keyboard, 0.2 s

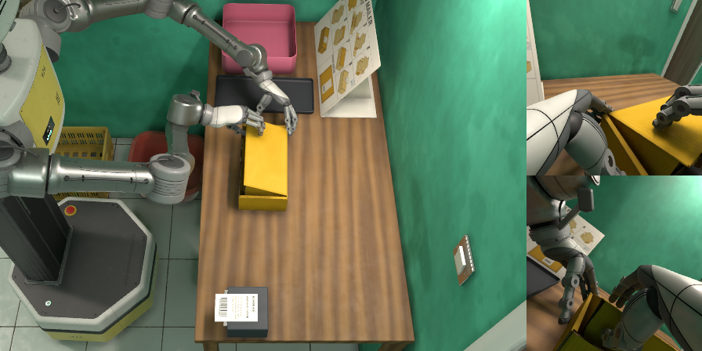R 18 1503 1078, 55 83 -1, 83 -55 -1, 43, tips 14 22 134, 25 82 136, 7 82 136, -11 82 132. L 84 1549 1121, -19 71 -68, -96 0 27, 104, tips 9 10 133, 25 -114 134, 6 -112 135, -12 -113 132. Base. Camera 2418, 3 85 52, 100 -4 0

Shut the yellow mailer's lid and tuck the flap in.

R> x15 L> x1
